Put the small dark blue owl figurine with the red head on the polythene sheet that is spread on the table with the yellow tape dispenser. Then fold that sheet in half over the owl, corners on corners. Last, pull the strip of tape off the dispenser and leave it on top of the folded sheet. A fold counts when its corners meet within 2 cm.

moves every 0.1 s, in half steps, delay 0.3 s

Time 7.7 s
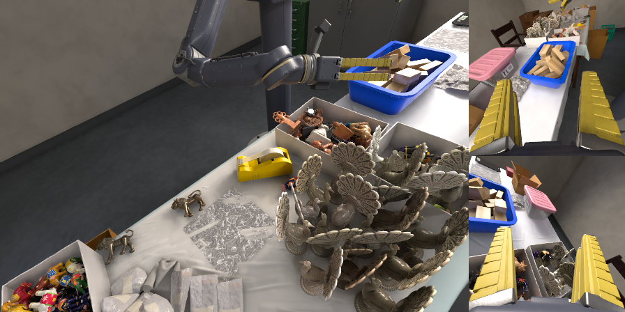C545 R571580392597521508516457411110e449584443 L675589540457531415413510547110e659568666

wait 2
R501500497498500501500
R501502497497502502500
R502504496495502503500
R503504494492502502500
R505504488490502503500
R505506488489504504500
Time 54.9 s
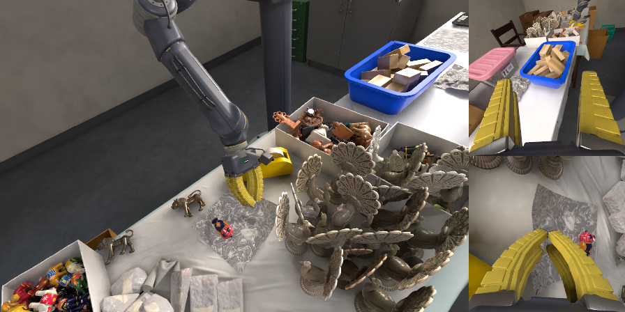C545 R488645346514583446431469435000e440537427 L675589540457531415412510547110e659568666

hold
R500500500500500500510
R502500499502500499507
R503500501504500495519
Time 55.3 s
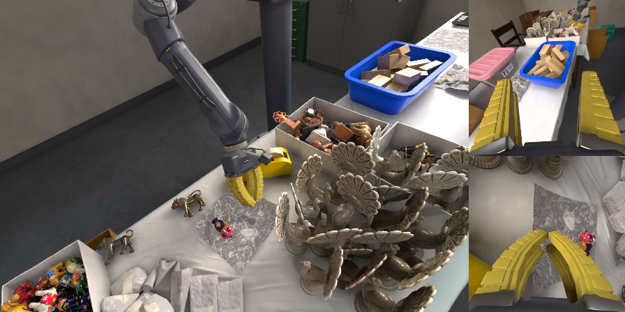C545 R488645346514583446431469435000e440537427 L675589540457531415412510547110e659568666

R504502502508500493500
R502504503510500489515
R505504501512500486500
R503504501514500485500
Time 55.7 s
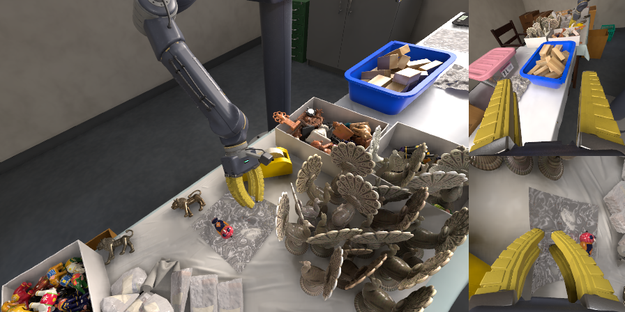C545 R488645346515584447430471434011e440537426 L675589540457531415412510547110e659568666

R504504500514500485495
R504506500516500484500
R504508500518500483492e492532510
R503506501514500485494e491534512
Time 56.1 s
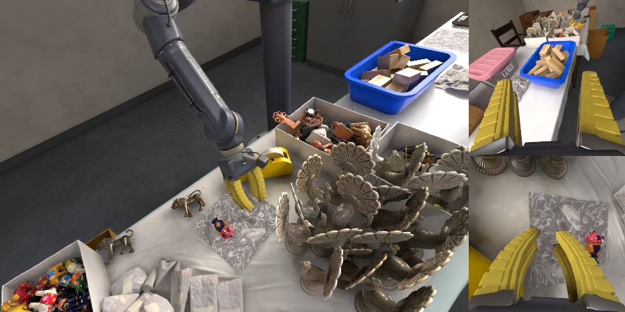C545 R489646346523586455428484432027e441536425 L675589540457531415412510547110e659568666

R501502502510500489500
R503500501503500494497
R502500499501500497493
R497502499
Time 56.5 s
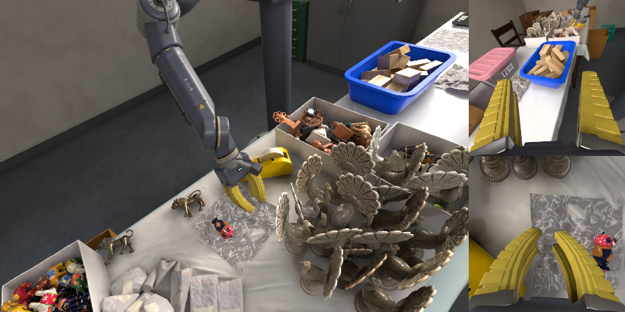C545 R489648346533588465427500432021e440541427 L675589540457531415413510547110e659568666

R496502498502498499488
R496502498
R498500497500500500494
R495500496
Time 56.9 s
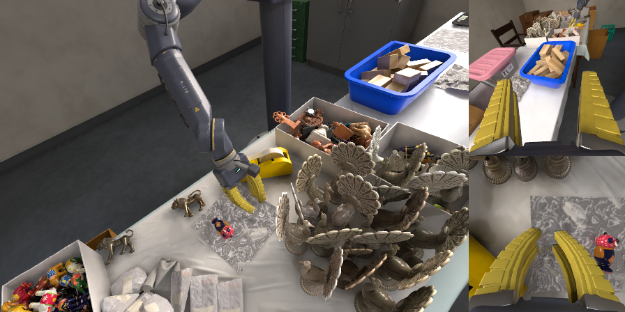C545 R489647346535587467427503432019e440542427 L675589540457531415412510547110e659568666

R495500496502500499500
R495502496502500499495
R498502497
R498500497
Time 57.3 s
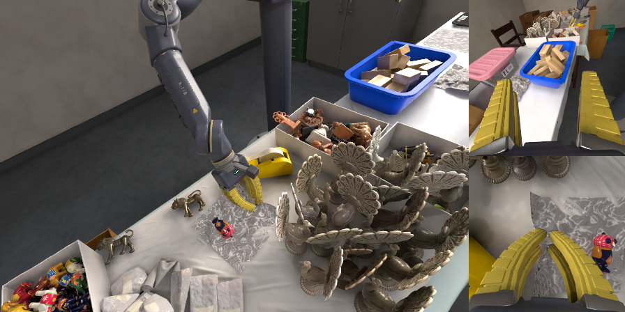C545 R489648345536587467428504431004e440543427 L675589540457531415412510547110e659568666

R498500497
hold
hold
R500498500
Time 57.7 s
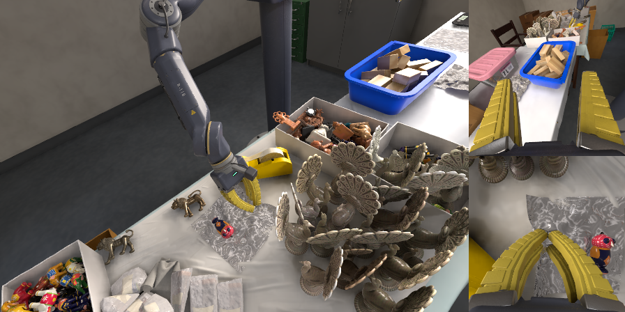C545 R488648345536588468428505431000e441544427 L675589540457531415412510547110e659568666

R497494499498500501500
R497488499496500505500
R499484498492500507500
R501482497491500508500
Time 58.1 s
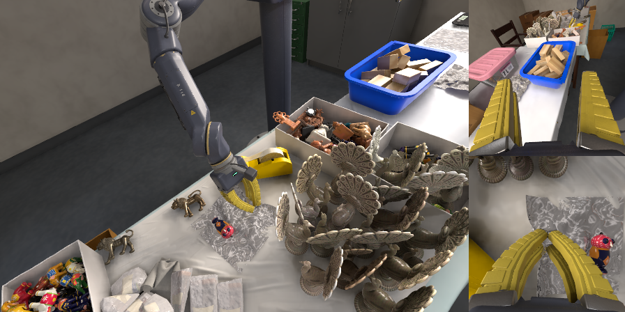C545 R488648344536588468428505431000e441544427 L675589540457531415412510547110e659568666

R499480498492500510500
R499484498495500508500
R499490498496500505500
R498496501
